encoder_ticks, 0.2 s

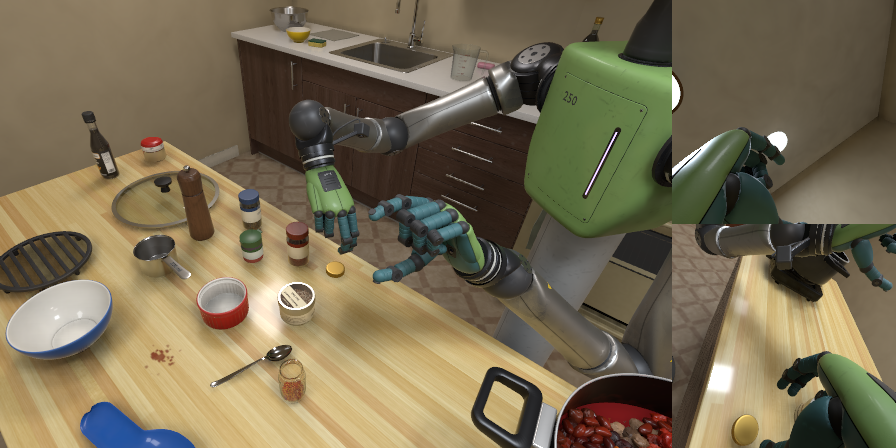R joints 57 19 -41 83 82 -95 -51, 543 -43 103, 0 0 -100, -19 98 0, 57, tips 15 11 125, 24 83 126, 6 83 125, -10 40 66, -22 40 59. L joints 6 11 -14 127 -70 -21 53, 553 194 280, 97 23 -1, -7 23 -97, 46, tips 15 -5 125, 16 -89 126, 6 -43 74, -10 -40 66, -22 -39 60. Camera 694 518 581, -20 -76 -61, -97 23 2
2698,2267,1576,2996,2984,967,1464,57,15,11,125,24,83,126,6,83,125,-10,40,66,-22,40,59,2116,2171,1893,3496,1248,1811,2648,46,15,-5,125,16,-89,126,6,-43,74,-10,-40,66,-22,-39,60

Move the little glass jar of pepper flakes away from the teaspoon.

2698,2267,1577,2995,2984,967,1464,57,15,10,125,24,83,126,6,83,125,-10,41,66,-22,40,60,2154,2160,1856,3454,1304,1642,2810,46,15,-5,125,16,-88,125,6,-44,75,-10,-40,66,-21,-39,59
